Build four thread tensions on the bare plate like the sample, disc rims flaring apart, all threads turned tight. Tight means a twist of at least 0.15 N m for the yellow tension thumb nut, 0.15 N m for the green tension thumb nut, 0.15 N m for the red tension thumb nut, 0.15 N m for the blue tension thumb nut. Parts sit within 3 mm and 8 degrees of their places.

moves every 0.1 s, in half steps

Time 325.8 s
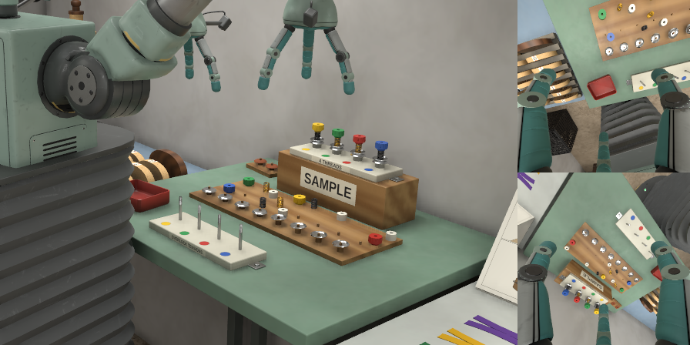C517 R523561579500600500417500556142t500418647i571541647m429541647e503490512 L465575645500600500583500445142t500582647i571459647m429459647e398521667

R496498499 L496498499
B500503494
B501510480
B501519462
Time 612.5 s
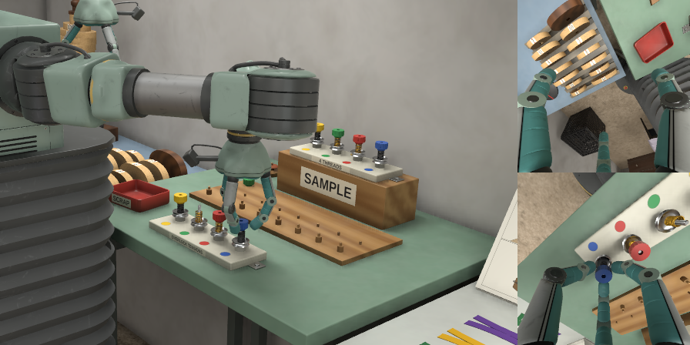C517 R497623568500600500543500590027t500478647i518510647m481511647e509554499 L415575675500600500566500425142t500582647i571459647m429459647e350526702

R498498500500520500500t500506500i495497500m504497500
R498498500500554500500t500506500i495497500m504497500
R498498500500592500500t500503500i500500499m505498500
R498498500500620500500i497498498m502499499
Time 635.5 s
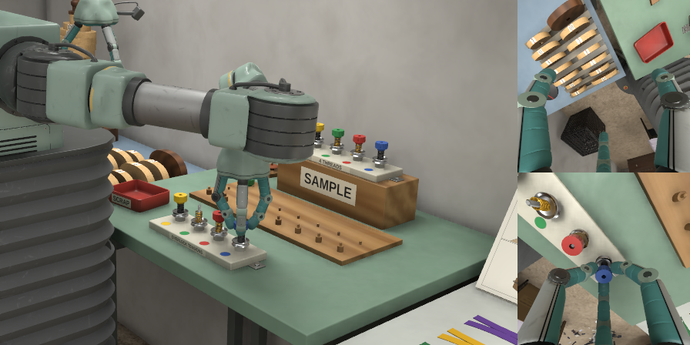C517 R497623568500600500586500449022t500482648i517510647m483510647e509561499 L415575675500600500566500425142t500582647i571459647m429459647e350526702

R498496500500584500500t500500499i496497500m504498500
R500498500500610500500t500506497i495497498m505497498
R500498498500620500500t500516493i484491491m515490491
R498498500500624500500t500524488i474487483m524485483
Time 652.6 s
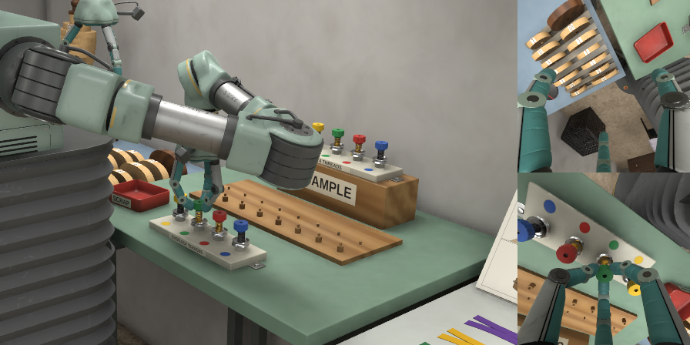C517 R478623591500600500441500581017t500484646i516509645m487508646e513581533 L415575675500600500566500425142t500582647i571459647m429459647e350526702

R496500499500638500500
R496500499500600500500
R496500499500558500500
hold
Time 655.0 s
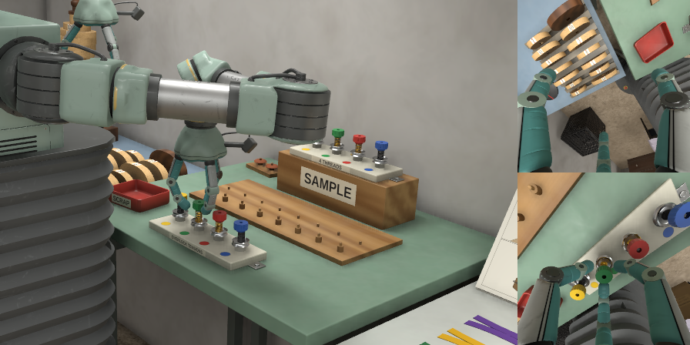C517 R478623591500600500458500409035t500475647i522513647m478513646e516564532 L414575675500600500566500425142t500582647i571459647m429459647e350526702

R498498498500356500500
R498498498500358500500
R498498498500358500500
R498496500500358500500
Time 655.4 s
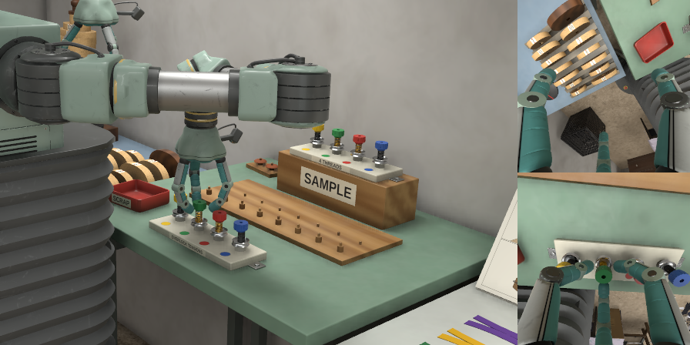C517 R478623591500600500537500407035t500475647i522513647m478513646e516558532 L414575675500600500566500425142t500582647i571459647m429459647e350526702

R498496500500356500500
R498498500500356500500
R498498498500356500500
R500498498500356500500
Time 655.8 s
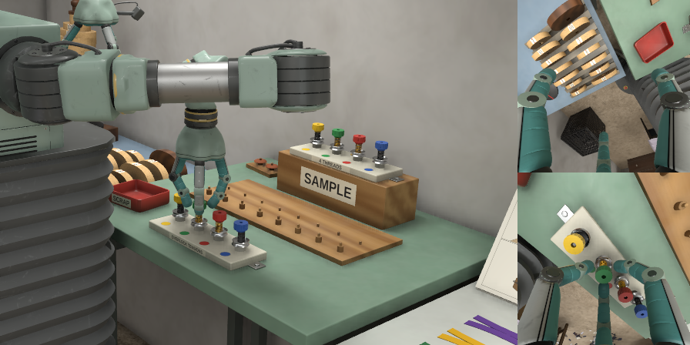C517 R477623591500600500593500462035t500475647i522513647m478513646e516552533 L414575676500600500566500425142t500582647i571459647m429459647e350526702

R500496498500356500500
R498498500500358500500
R498498500500358500500
R498498500500358500500
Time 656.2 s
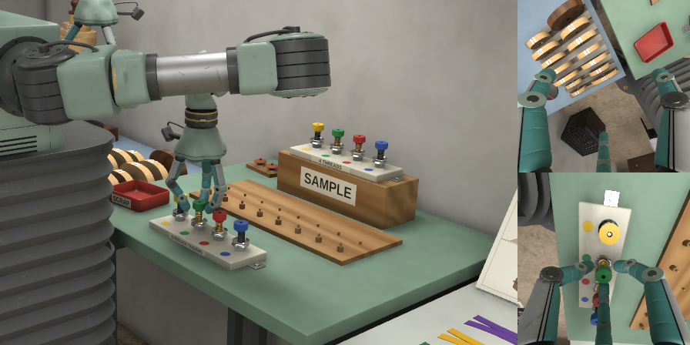C517 R477623591500600500591500541035t500475647i522513647m478513646e515547534 L414575676500600500566500425142t500582647i571459647m429459647e350526702

R498498498500356500500
R498498498500356500500
R498498498500364500500
R498496498500402500500
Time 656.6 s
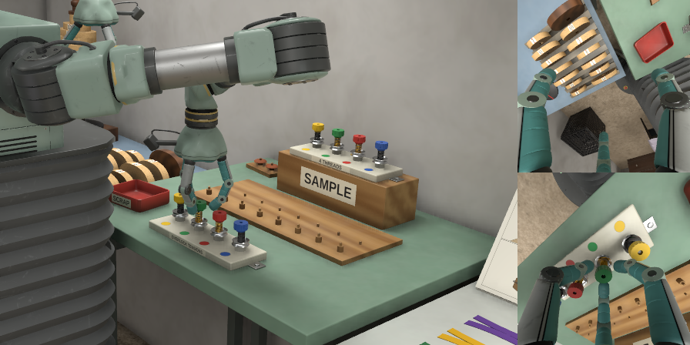C517 R477623591500600500536500593035t500475647i522513647m478513646e515542535 L414575675500600500566500425142t500582647i571459647m429459647e350526702

R498496498500444500500
hold
hold
hold
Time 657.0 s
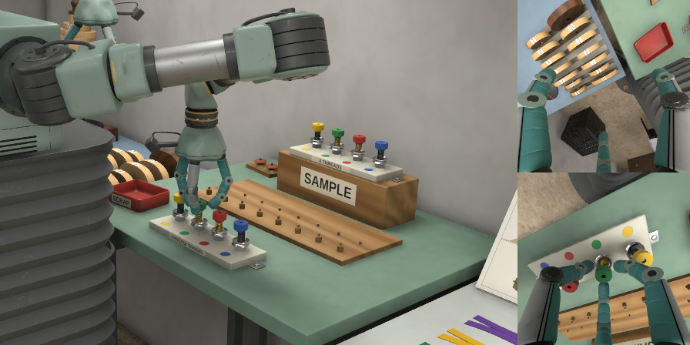C517 R477622591500600500520500598035t500475647i522513647m478513646e514540535 L414575676500600500566500425142t500582647i571459647m429459647e350526702

hold
R500498500500504500500t500505500i496497500m504497500
R500498500500508500500
R498498500500510500500t500505500i496497500m504497500
R498498498500520500500t500505500i495498500m504498500
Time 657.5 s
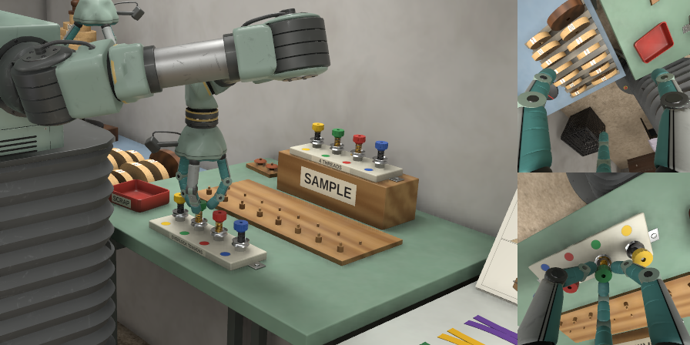C517 R477623591500600500524500597025t500480647i518510647m482510647e514541535 L414575676500600500566500425142t500582647i571459647m429459647e350526702

R498498498500554500500t500505500i495498500m504498500e500506502
R498498498500592500500t500500499i495498500m504498500
R500498500500622500500t500502499i498499499m501499499
R500500500500634500500t500511495i487493493m511492493
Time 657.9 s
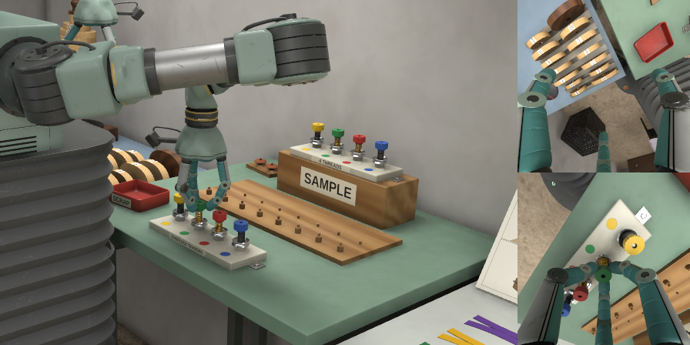C517 R477622591499600500568500573021t500481647i516509647m485510647e515542535 L414575676500600500566500425142t500582647i571459647m429459647e350526702

R498500498500640500500t500519491i478488485m521486486
R498498498500640498500t500519491i478488486
R498498498500640498500t500520489i476487484m522485484
R498498498500640500500t500522488i474485482m524483482
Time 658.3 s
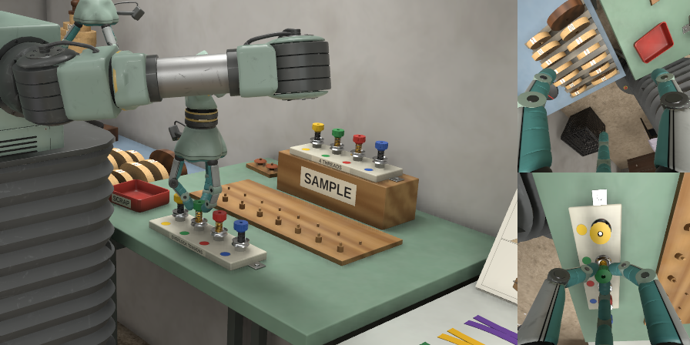C517 R478623591500600500600500504017t500483646i514508646m486510646e515548534 L415575676500600500566500425142t500582647i571459647m429459647e350526702

R498498498500642500500t500523487i473485481m525482481
R498496498500642500500
R498496500500642500500t500517491i480488487m518485487
R498496500500642500500t500518490i479487486m519484486
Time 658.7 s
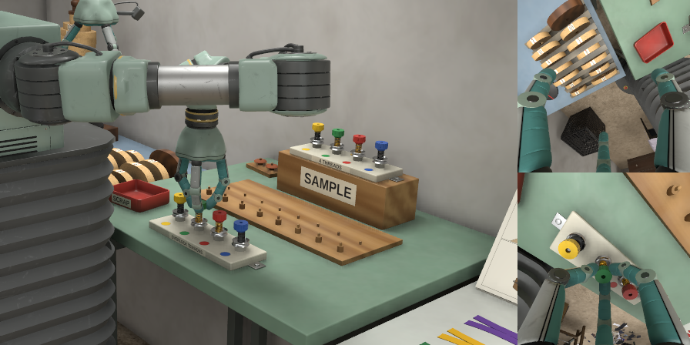C517 R478623591500600500573500431017t500483646i514509646m486510646e516554533 L415575675500600500566500425142t500582647i571459647m429459647e350526702

R498498500500642500500t500521489i476486483m522482484
R498496500500640498500t500523487i473484481m524481481
R498496500500640498500
R498496500500640498500i474484481
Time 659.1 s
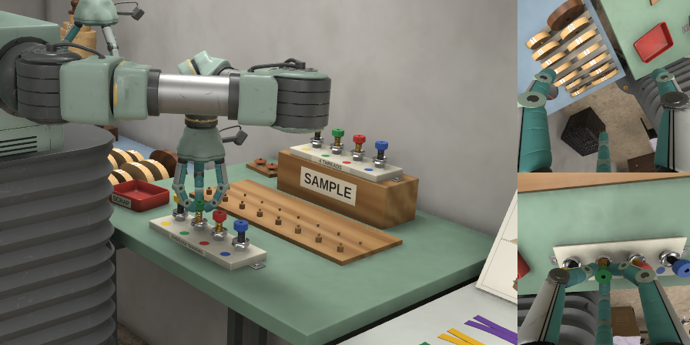C517 R478623591500600500502500400017t500483646i514509646m486510646e516559532 L415575675500600500566500425142t500582647i571459647m429459647e350526702

R498498500500642500500m524480481
R498496500500642500500
R498496500500642500500
R498496500500640500500
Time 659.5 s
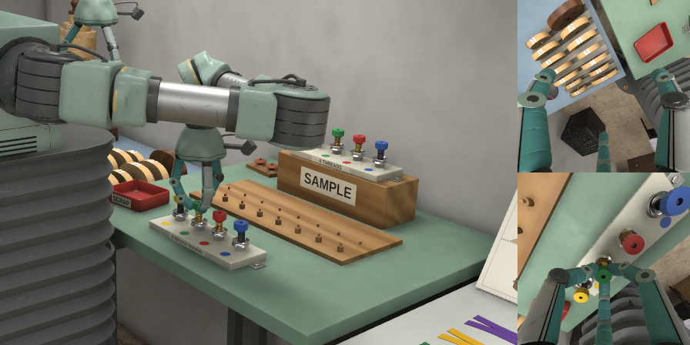C517 R477623591500600500437500422017t500483646i514509646m486509646e516566532 L415575675500600500566500425142t500582647i571459647m429459647e350526702

R498496500500640500500
R500496500500640500500
R500496500500642500500
R500498500500642500500
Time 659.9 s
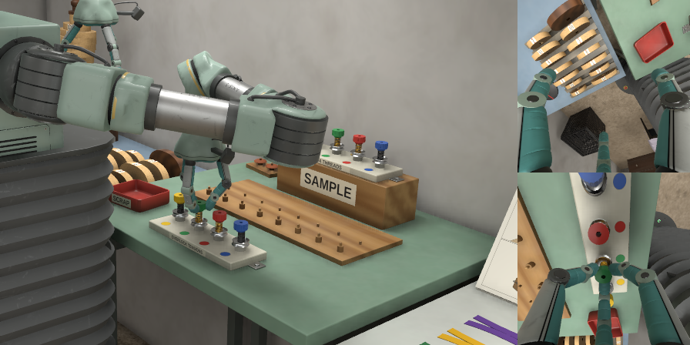C517 R477623591500600500400500500017t500483646i514509646m486509646e515572532 L414575675500600500566500425142t500582647i571459647m429459647e350526702

R500498500500642500500
R500496500500640500500
R500496500500640500500
R500496500500640500500m523479481
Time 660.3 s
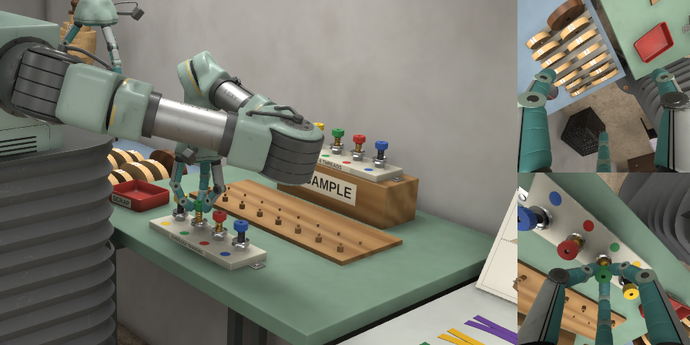C517 R477623591500600500430500571017t500483646i514509646m486509646e514579533 L414575676500600500566500425142t500582647i571459647m429459647e350526702

R500496500500642500500
R500498500500634500500
R500496498500598500500
hold
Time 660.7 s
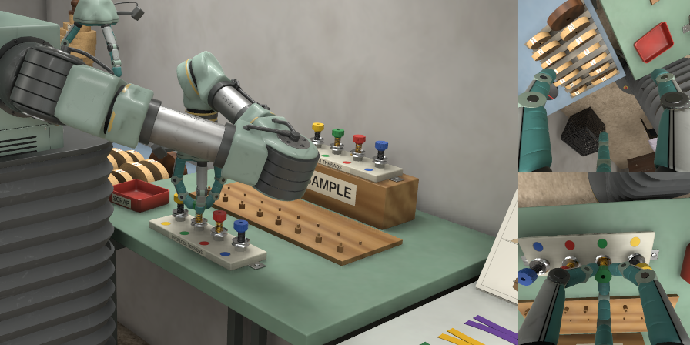C517 R477623591500600500490500599017t500483646i514509646m486509646e512585534 L414575676500600500566500425142t500582647i571459647m429459647e350526702

R500496498500522500500t500521489i477485484m521481484
Rt500523487i474483481m523479481
hold
hold
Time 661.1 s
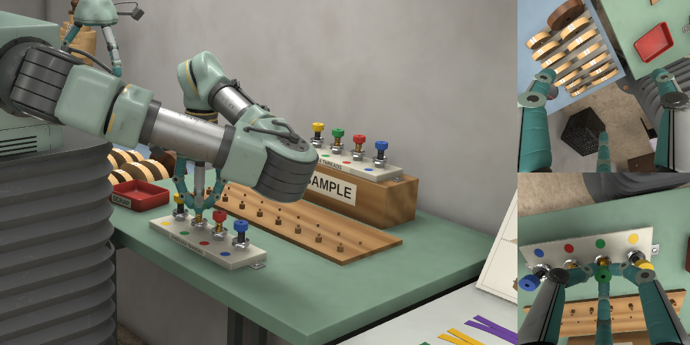C517 R477623591499600500496500600017t500483646i514508646m486509646e512586534 L414575676500600500566500425142t500582647i571459647m429459647e350526702

R500496498500494500500t500512494i486491492m513489492
R500496498500484500500t500500501i500500501m501500500
R500498498500446500500t500499500i501501500m499501500
R500498498500406498500t500498500i502501500m498501500
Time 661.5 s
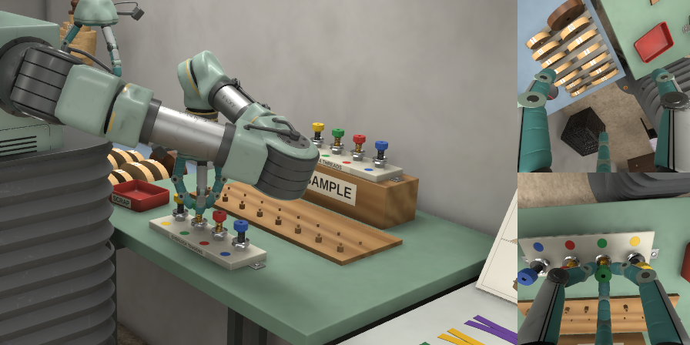C517 R477623591499600500480500598022t500481647i516510647m484510646e512585534 L414575676500600500566500425142t500582647i571459647m429459647e350526702

R498498498500376500500t500497499i503501499m497501499
R498498498500364500500t500495499i505502499m495503500
R498498498500360500500t500495500i505502500
R498498498500358500500t500497500
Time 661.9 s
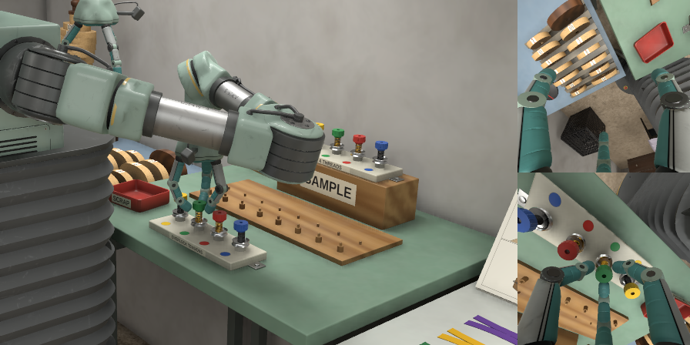C517 R478623591500600500418500558032t500476646i520512646m480512646e514578533 L415575676500600500566500425142t500582647i571459647m429459647e350526702

R498498498500358500500
R498498498500358500500m499500500
R498498500500358500500
R498498500500358500500
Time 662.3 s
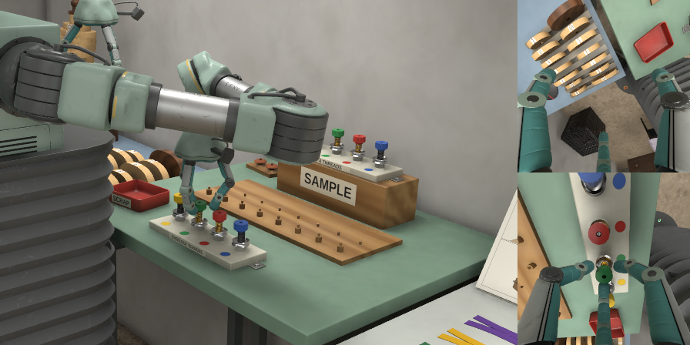C517 R478623591500600500402500481034t500475646i522513647m479512646e515571533 L414575675500600500566500425142t500582647i571459647m429459647e350526702

R498496500500358500500
R498496498500358500500
R498498498500358500500
R498498498500358500500
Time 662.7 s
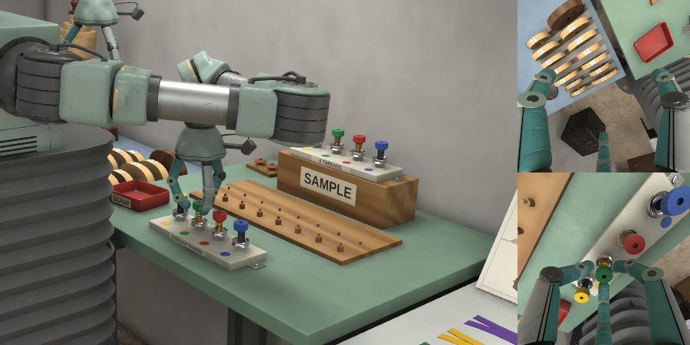C517 R478623591501600500445500416034t500475646i522513647m479512646e516565533 L414575676500600500566500425142t500582647i571459647m429459647e350526702

R498498498500358500500
R498496498500358500500
R498498498500358500500
R498498498500358500500
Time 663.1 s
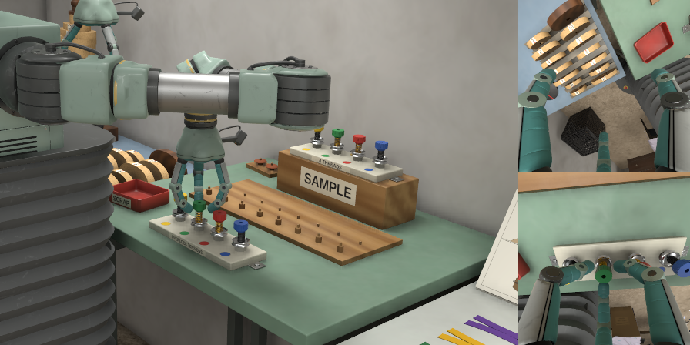C517 R477623591501600500522500402034t500475646i522513647m479512646e516559533 L414575676500600500566500425142t500582647i571459647m429459647e350526702

R498498500500358500500
R498498500500358500500
R500498500500358500500
R500498498500358500500
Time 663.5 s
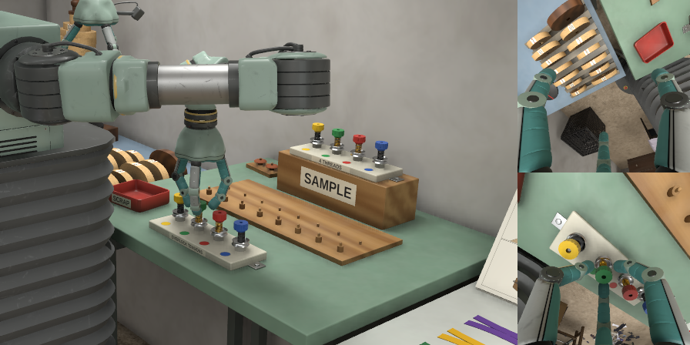C517 R477623591500600500585500448034t500475646i522513647m479512646e516553533 L414575676500600500566500425142t500582647i571459647m429459647e350526702

R500496498500358500500
R498496498500358500500
R498498500500358500500
R498498500500358500500
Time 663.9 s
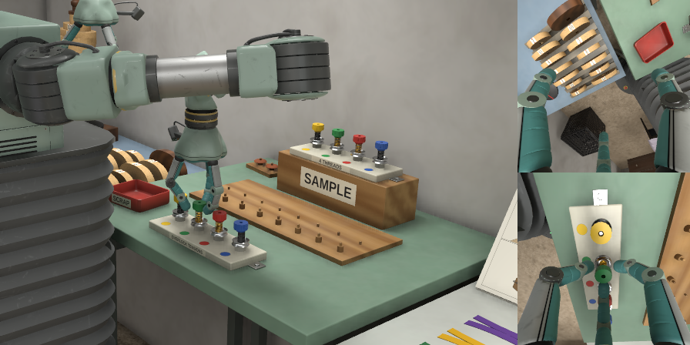C517 R478623591500600500599500515034t500475646i522513647m479512646e515548534 L414575675500600500566500425142t500582647i571459647m429459647e350526702

R498498500500358500500
R498496498500358500500e494462511
R498498498500358500500
R498498498500366500500
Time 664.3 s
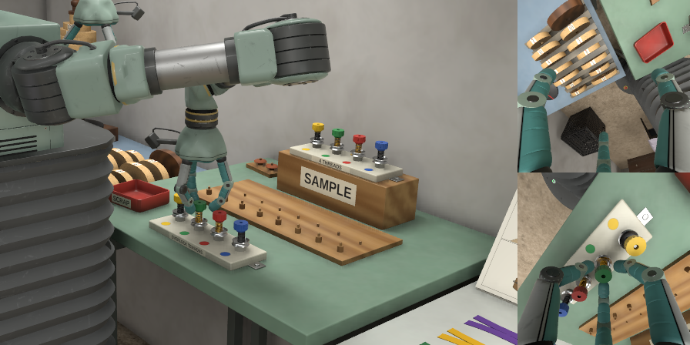C517 R478623591500600500550500587034t500475646i522513647m479512646e515542535 L414575676500600500566500425142t500582647i571459647m429459647e350526702

R498498498500402500500
hold
hold
R500498500500494500500
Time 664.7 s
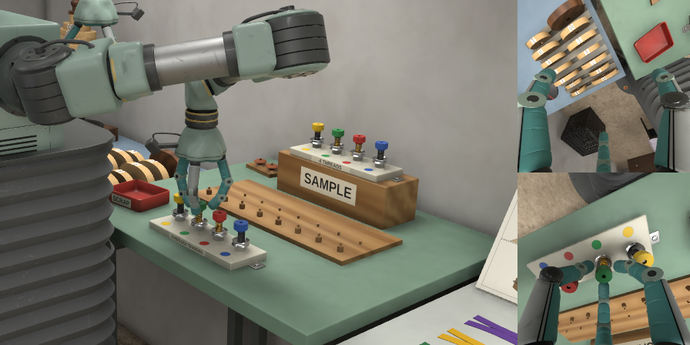C517 R477623591500600500519500598034t500475646i522513647m479512646e514539536 L414575676500600500566500425142t500582647i571459647m429459647e350526702

hold
hold
R498498498
R498498498500502500500t500504500i496497500m503498500
R498498498500504500500
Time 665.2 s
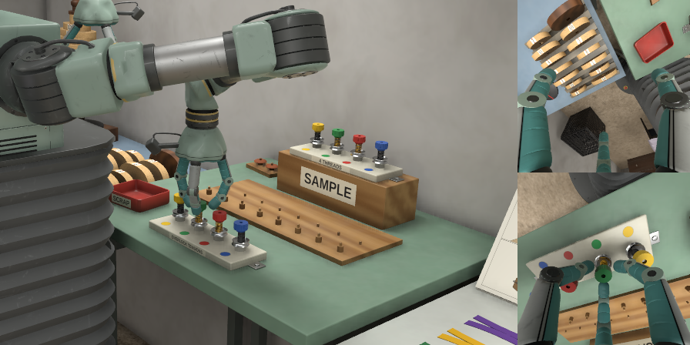C517 R478623591499600500518500598034t500475646i522513647m479512646e514539536 L414575676500600500566500425142t500582647i571459647m429459647e350526702

R498498498500508500500t500504501i495497500m503498501
R498498498500512500500t500504501i495497500m503498501
R498498500500536500500t500505500i495497500m504498500
R498498500500574500500t500506500i498499500m505497500
